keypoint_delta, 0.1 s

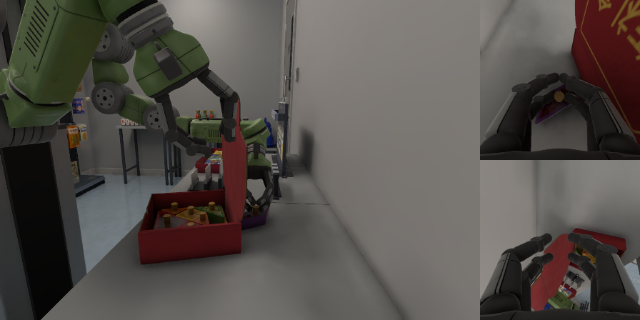R -39 54 384, 44 85 29, -85 50 -17, 24, tips 18 -20 146, 18 20 147, -18 20 147, -18 -20 146. L 41 263 634, -3 65 -76, -100 0 4, 0, tips 18 5 147, 18 -9 147, -18 -17 147, -18 15 146. Base. Camera 1083, 0 23 97, 100 -1 0

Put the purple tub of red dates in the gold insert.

R500500500504498501496502499t500500500i500500499m500500501r500500500 L500498500501500500501500501t500498498i500503498m500505499r500496499 B500500500
